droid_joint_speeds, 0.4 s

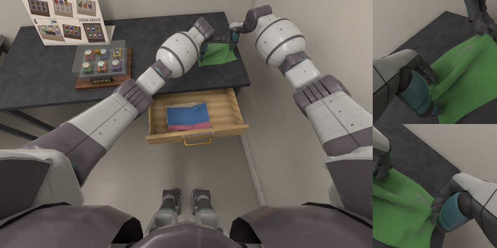R joints 58 29 -44 61 46 -55 6, 894 -269 891, 0 0 -100, 98 22 0, 0, tips 22 51 151, 30 70 153, 6 71 153. L joints 56 1 -48 59 9 -67 46, 853 -87 861, 0 -1 -100, -100 -5 0, 55, tips 21 -21 153, 30 -96 155, 5 -95 154. Torso joints 565. Base. Head 0 66. Camera 91 0 1522, 41 0 -91, 0 -100 0

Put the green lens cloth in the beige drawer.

[0.00, 0.00, 0.00, 0.00, 0.00, 0.00, 0.00, 1.00, 0.000, 0.000, 0.000, 0.000, 0.000, 0.000, 0.000, 0.000, 0.000, -0.02, 0.01, 0.00, 0.04, -0.01, -0.02, 0.01, 0.42, 0.000, 0.017, -0.001, 0.000, -0.013, 0.000, 0.002, -0.017, 0.000, 0.000, 0.000, 0.000, 0.000, 0.00, 0.00]
